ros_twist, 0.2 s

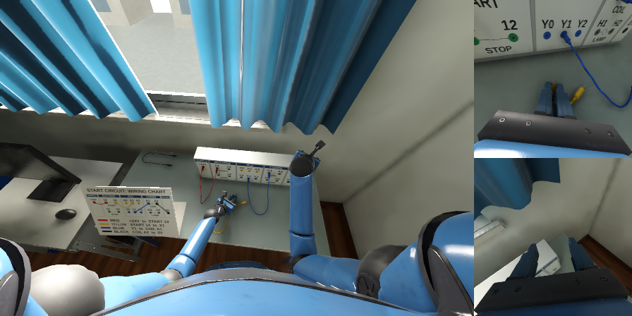R 554 -358 345, 63 -52 -58, -64 -77 0, 60. L 509 -6 31, 66 -49 -57, -60 -80 0, 11. Base. Camera 106 -4 939, 61 -3 -79, -5 -100 0

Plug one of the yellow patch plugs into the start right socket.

right_twist: {linear: {x: 0.000, y: 0.000, z: 0.000}, angular: {x: 0.00, y: 0.00, z: 0.00}}
right_gripper: {position: 0.060}
left_twist: {linear: {x: -0.002, y: 0.006, z: 0.080}, angular: {x: -0.04, y: -0.25, z: 0.09}}
left_gripper: {position: 0.000}
cmd_vel: {linear: {x: 0.000, y: 0.000}, angular: {z: 0.00}}
